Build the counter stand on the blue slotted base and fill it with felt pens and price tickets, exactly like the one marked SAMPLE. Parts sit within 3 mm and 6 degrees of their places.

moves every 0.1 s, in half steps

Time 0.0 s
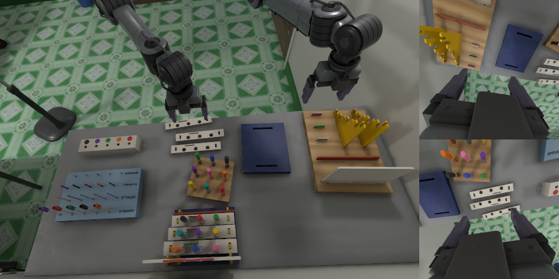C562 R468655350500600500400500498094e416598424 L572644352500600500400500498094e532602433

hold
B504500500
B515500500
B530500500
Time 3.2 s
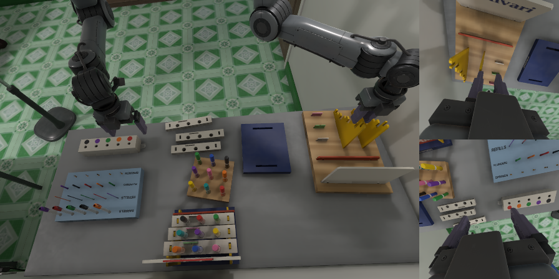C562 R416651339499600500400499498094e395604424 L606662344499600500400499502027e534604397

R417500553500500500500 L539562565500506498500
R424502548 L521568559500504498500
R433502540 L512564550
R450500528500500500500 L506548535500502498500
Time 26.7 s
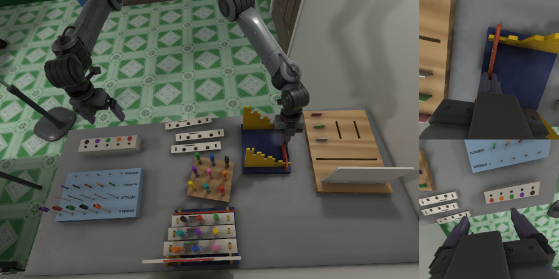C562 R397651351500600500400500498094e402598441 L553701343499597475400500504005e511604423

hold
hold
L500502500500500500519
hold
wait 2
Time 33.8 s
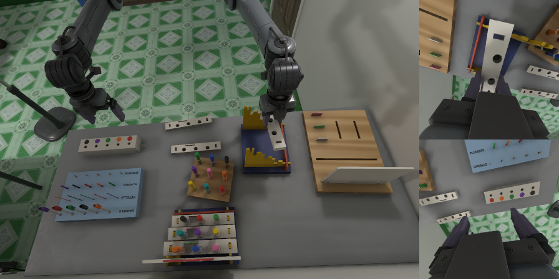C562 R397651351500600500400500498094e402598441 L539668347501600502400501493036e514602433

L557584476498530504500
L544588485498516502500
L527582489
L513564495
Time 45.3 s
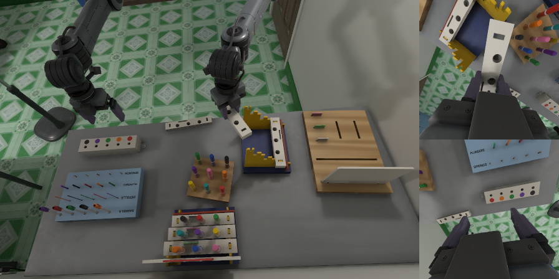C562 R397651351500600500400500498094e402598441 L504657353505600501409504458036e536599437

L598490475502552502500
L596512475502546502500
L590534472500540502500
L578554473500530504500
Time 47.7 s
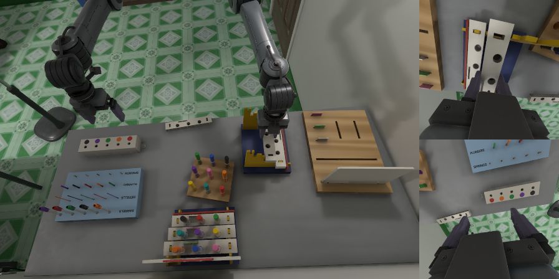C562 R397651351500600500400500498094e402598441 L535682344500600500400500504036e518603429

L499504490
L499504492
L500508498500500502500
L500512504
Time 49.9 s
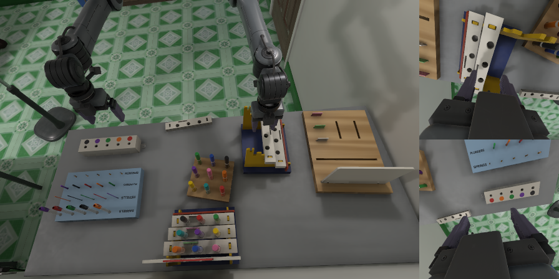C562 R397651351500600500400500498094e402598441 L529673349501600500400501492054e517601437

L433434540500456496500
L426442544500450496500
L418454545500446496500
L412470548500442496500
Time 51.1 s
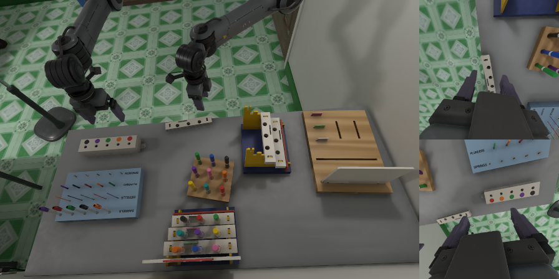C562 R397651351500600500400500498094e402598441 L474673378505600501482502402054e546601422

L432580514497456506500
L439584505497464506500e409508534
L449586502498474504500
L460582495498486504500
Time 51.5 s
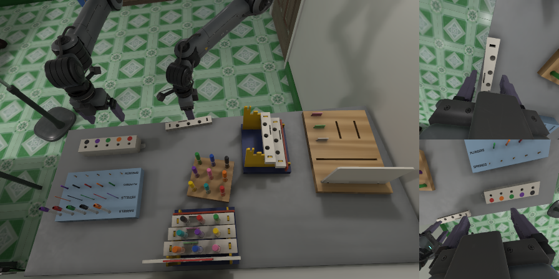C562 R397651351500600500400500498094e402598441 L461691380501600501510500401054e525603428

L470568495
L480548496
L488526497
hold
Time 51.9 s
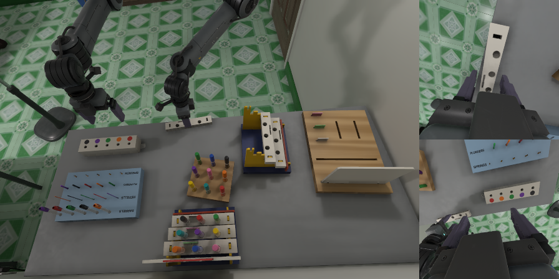C562 R397651351500600500400500498094e402598441 L455703379500600500512500401054e515603428

hold
hold
hold
hold
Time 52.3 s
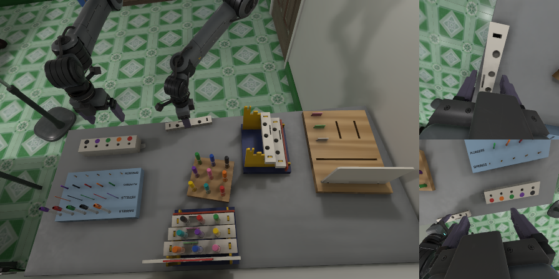C562 R397651351500600500400500498094e402598441 L455703379500600500512500401054e515603428

L504516498500498500500
L504532498
L502532500
L500526500500500500460
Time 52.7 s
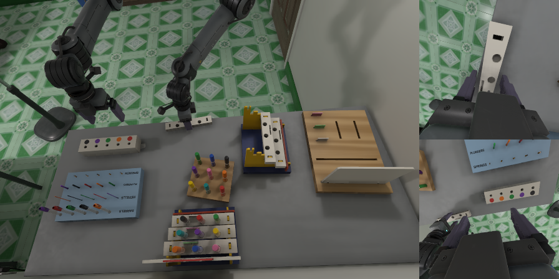C562 R397651351500600500400500498094e402598441 L456709379500600500513500401054e513603427

L500514500500500500460
L500504500500500500460
L500500500
L500500500500500500460
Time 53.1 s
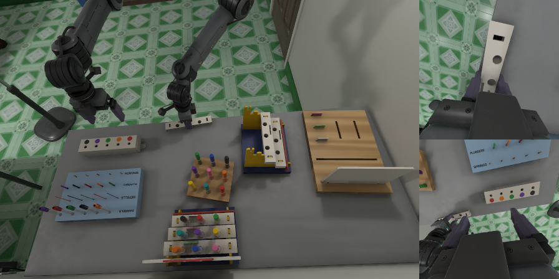C562 R397651351500600500400500498094e402598441 L456710379500600500513500401036e512604426

L500500500500500500464
L500496500
L500480500e516502502
L502460496500504500500
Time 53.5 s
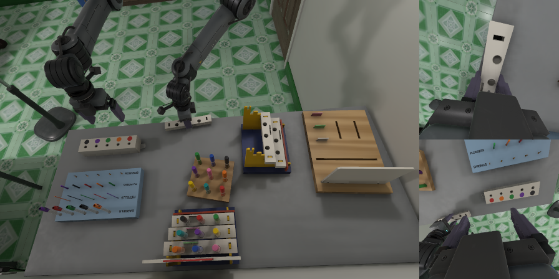C562 R397651351500600500400500498094e402598441 L456707379500600500512500401036e513604426

L516440486500512498500
L529424475500522498500
L540416468500532498500
L546412469500540496500
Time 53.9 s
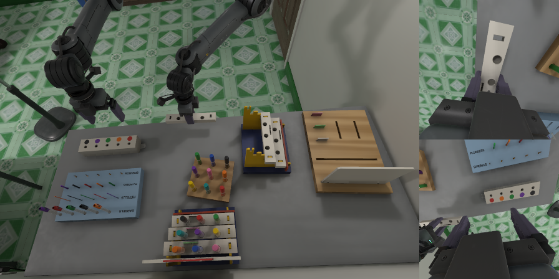C562 R397651351500600500400500498094e402598441 L463690373501600500493500400036e525604426

L549410476501548494500
L552412482501552494500
L561422481501556494500
L569434476503558494500
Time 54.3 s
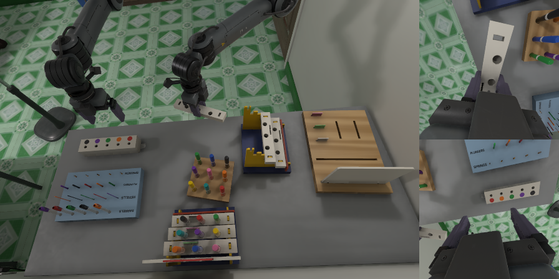C562 R397651351500600500400500498094e402598441 L476671369505600498453501412036e543602420

L577444465505560495500
L579448459504562496500
L580450457502562498500
L581452459502562500500e470492563
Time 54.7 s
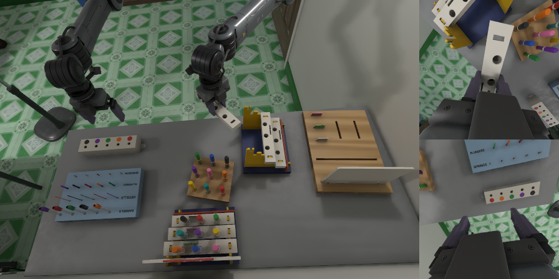C562 R397651351500600500400500498094e402598441 L493659360506600498418504443036e547599429

L585456460504560500500e442496564
L591464462504556502500e424500549
L593480461502552502500e412504530
L595500465502548502500e407510505
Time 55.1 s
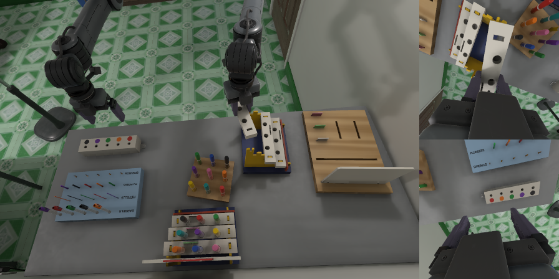C562 R397651351500600500400500498094e402598441 L514653352503600499402503482036e530599441

L585522466502540502500e421512483
L570544468502530504500e445512467
L543558473500520502500e476512467
L519562478500510500500e499510474
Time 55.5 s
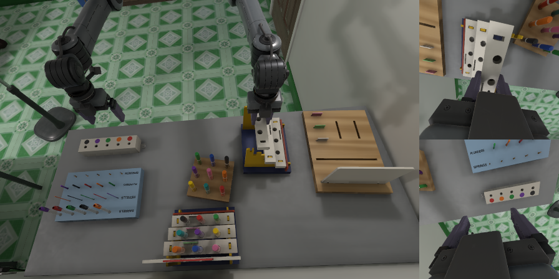C562 R397651351500600500400500498094e402598441 L527663346501600500400501502036e516601436

L504552486500504500500
L495536489
L495520495
hold
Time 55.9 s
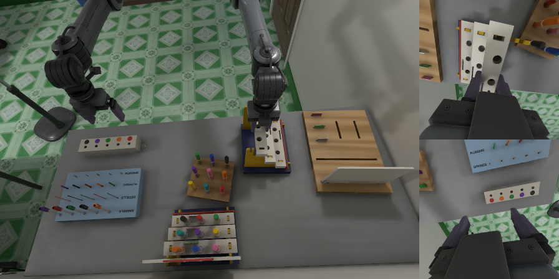C562 R397651351500600500400500498094e402598441 L527670344501600500400501504036e518602433

hold
hold
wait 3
L494506503
L489512505498500502500
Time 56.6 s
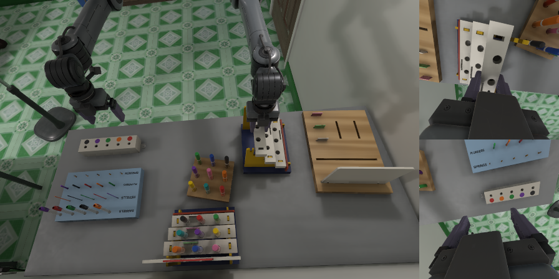C562 R397651351500600500400500498094e402598441 L526671345500600500400500503036e518602434

L491512505
L496510502500500500500
L499506494
L499506490
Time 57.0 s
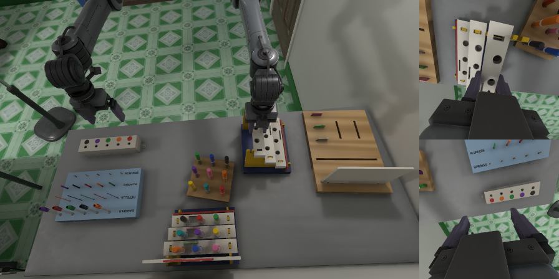C562 R397651351500600500400500498094e402598441 L525672344500600499400500504036e519602434

L499506488
L499506488
L499506488
L501506490
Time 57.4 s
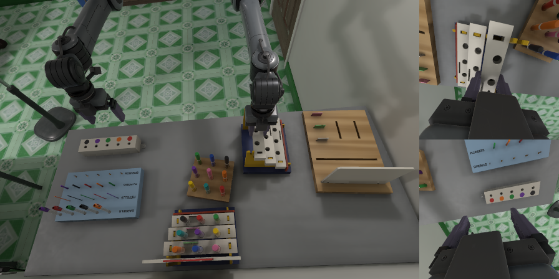C562 R397651351500600500400500498094e402598441 L525673342500600500400500504036e519603431

L500508500
L499512508
L501518512
L501520512
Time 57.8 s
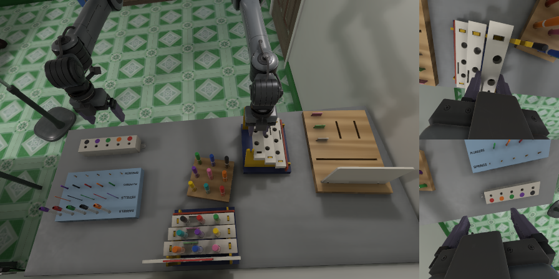C562 R397651351500600500400500498094e402598441 L525676344500600500400500504036e519603432

L501512506
L500502502
hold
hold
L500502500500500500518
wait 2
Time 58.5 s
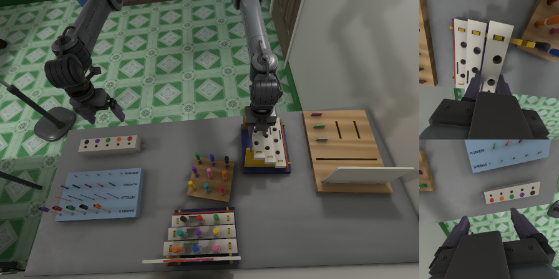C562 R397651351500600500400500498094e402598441 L525677344500600499400500504036e520602433

L500502502
hold
hold
L500496498
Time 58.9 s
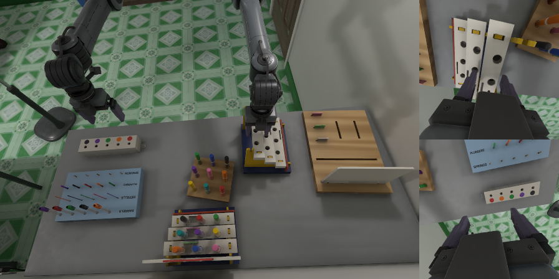C562 R397651351500600500400500498094e402598441 L525677344500600499400500504054e520602433

L500474500
L502450500
L510438499498500500500
L522434499498500498500
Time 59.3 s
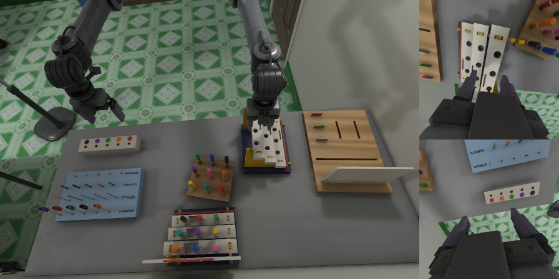C562 R397651351500600500400500498094e402598441 L527666344500600498400500504054e517602434

L534440498
L545450497502500500500
L538466498
L528480499
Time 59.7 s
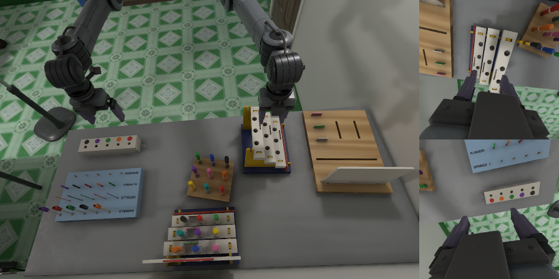C562 R397651351500600500400500498094e402598441 L535656344500600499400500503054e511602432

L516490500502500500500
hold
L500502500500500500500
hold
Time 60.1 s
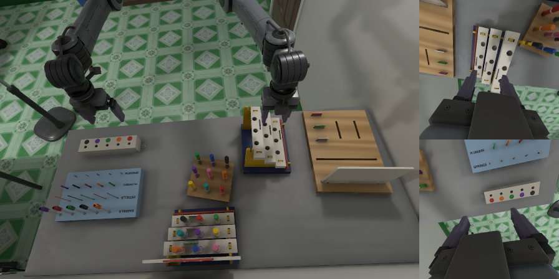C562 R397651351500600500400500498094e402598441 L536656344500600499400500503054e510602431

L500500500
R500490500e508490497 L498490500e502490502
R500474500e508474497 L500474500e502474502
R500460500e502462498 L500460500e500462500
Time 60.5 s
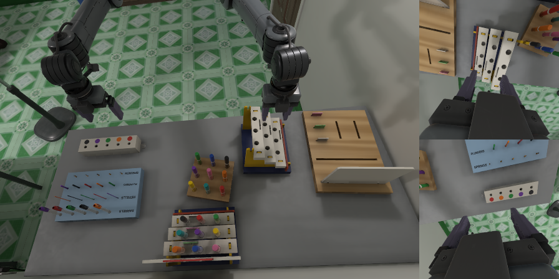C562 R397647351500600500400500498094e403596441 L536651344500600499400500504054e511600431

R500452500e502460498 L500452500e498458500
R500452500e502460498 L500452500e498460500
R500458500e500462498 L500458500e500460500
R500460500e500462498 L500460500e500460500
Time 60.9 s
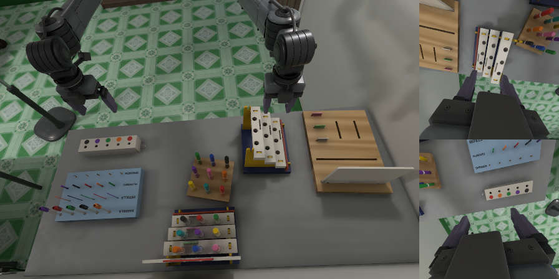C562 R397637351500600500400500498094e404586441 L536641344500600499400500503054e510591431

R500464500e498460498 L500464500e502460500
R500476500e496462500 L500476500e504460500
Re496478500 L500490500
R500500500
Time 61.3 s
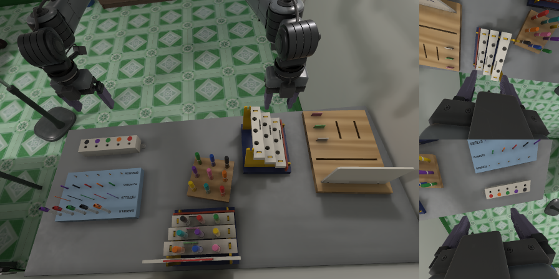C562 R397632351500600500400500498094e403579441 L536637344500600499400500503054e511583431

hold
hold
hold
L522508482498492500472
L548518465498480500500
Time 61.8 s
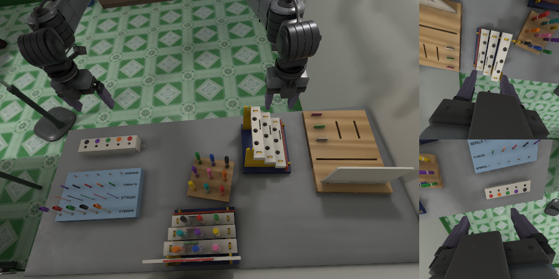C562 R397632351500600500400500498094e403579441 L538638343500600499400500501054e511584429

L566522451496468500500
L575526446496458498500
L581526447495448495500
L585524447493442493500
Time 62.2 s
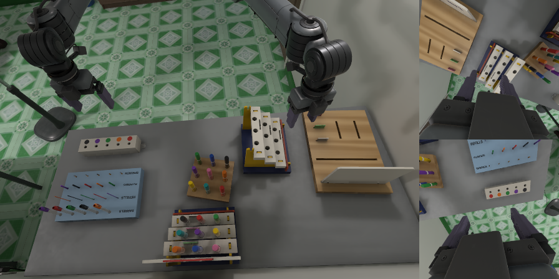C562 R397632351500600500400500498094e403579441 L554643331502600496405501470054e517587416

L580524453493440491500
L578526457493440491500
L575526458491440491500
L575524460491440491500
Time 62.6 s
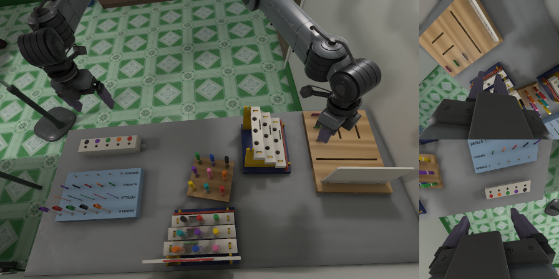C562 R397632351500600500400500498094e403579441 L572649321510599494429503430026e527587405

L577526459491442491500
L580528457491442491500
L580530455493444491500
L580532455495448493500
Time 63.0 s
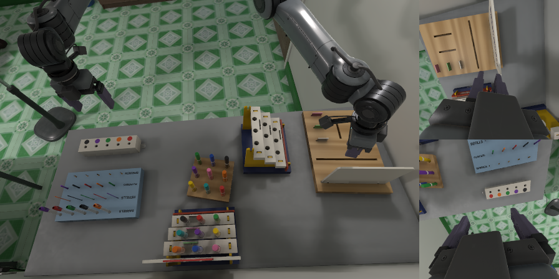C562 R397632351500600500400500498094e403579441 L589656312519598495467502406026e534584390

L577532461495456493500
L566530467496468496500
L547522477498480498500
L530514483498490498500
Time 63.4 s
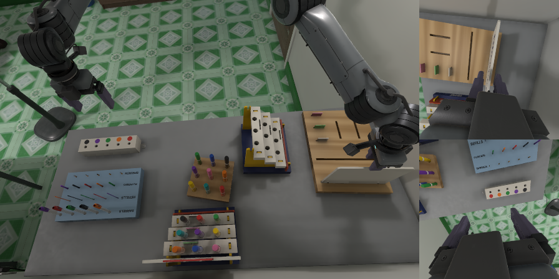C562 R397632351500600500400500498094e403579441 L604662304523597498493500400026e542576373

L515508494500496498500
hold
hold
hold
hold
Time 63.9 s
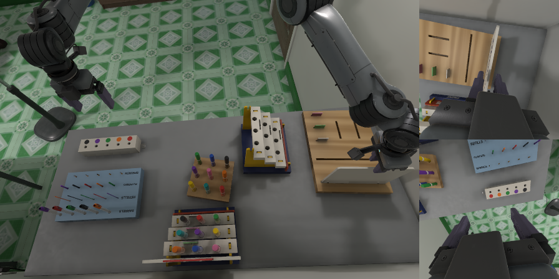C562 R397632351500600500400500498094e403579441 L606663303524597499495500400026e544575371

L502514498
L506528499
L510534499
L508534499
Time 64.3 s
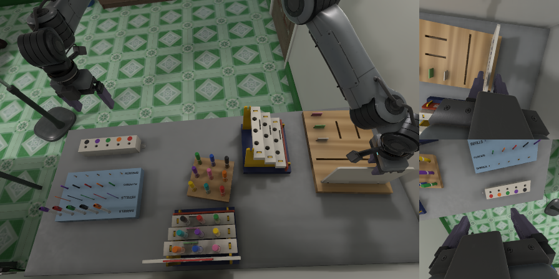C562 R397632351500600500400500498094e403579441 L607668303524597499494500400026e547571367

L506528499
L506520499498502500474
L504510500
L500504500500500500500
